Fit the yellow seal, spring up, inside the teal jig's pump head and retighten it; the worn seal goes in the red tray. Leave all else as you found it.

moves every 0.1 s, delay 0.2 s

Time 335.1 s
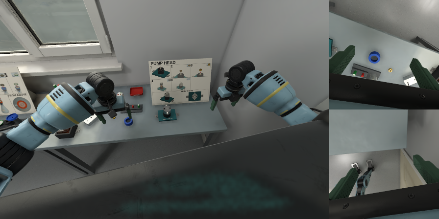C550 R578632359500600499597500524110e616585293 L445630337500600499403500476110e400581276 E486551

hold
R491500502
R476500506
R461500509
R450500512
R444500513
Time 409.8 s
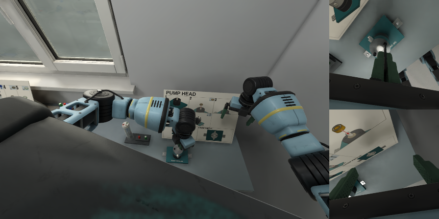C548 R589633347500600500593500462110e594582271 L521651322500600501545501411004e446582326 E522548

L500481500
L500486499
hold
L500501500
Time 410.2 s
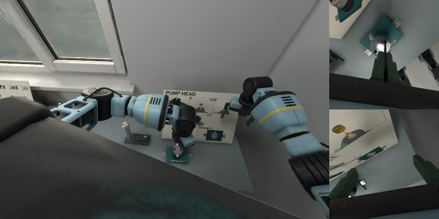C548 R589633347500600500593500462110e594582270 L521646321500600500545500411004e445579327 E522548

hold
hold
hold
L500508500500498500500
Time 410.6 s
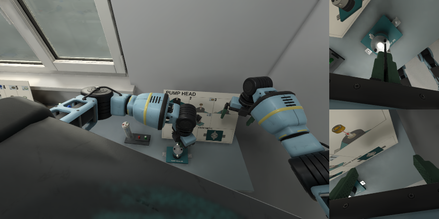C548 R589633347500600500593500462110e594582270 L521646321500600500545500411004e445579327 E522548

L500516500500497500500
L500514500
L501507501500499499500
L501505500
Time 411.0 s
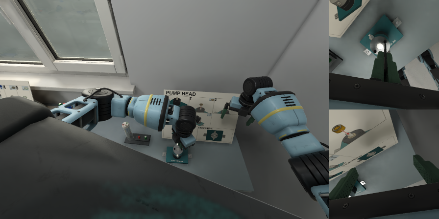C548 R589633347500600500593500462110e594582270 L521649321499600500547501412004e446581327 E522548

L500505500
L500504500
hold
hold
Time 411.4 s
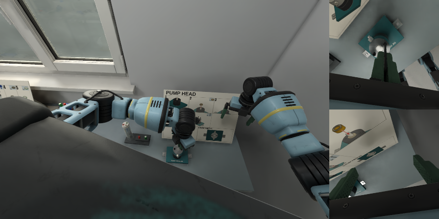C548 R589633347500600500593500462110e594582270 L521651322500600500548500412004e446582326 E522548

hold
L499500500
L499498500
hold
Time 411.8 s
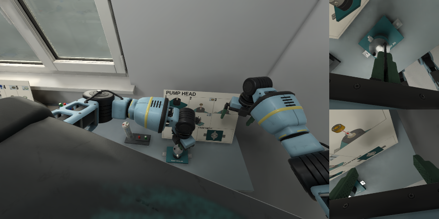C548 R589633347500600500593500462110e594582270 L521651322500600500548500412004e446582326 E522548

L500499500
L500503500
L500505500
hold
